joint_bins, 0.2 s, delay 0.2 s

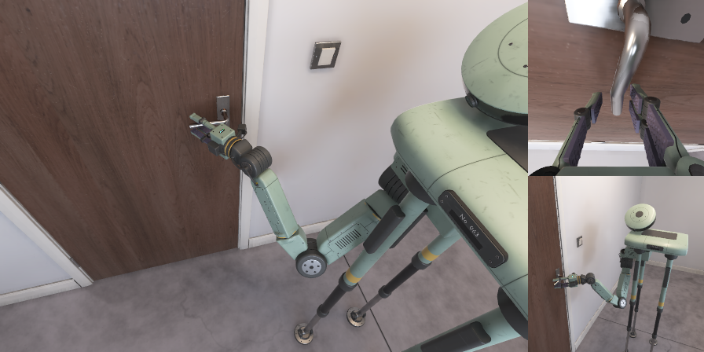R joints -103 39 43 121 138 57 82, 599 513 1021, 85 53 -8, 0 -14 -99, 41. Torso joints 619. Camera -136 567 1638, 60 -24 -76, -28 -96 8

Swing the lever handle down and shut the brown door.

111 117 125 150 116 143 133 149 128
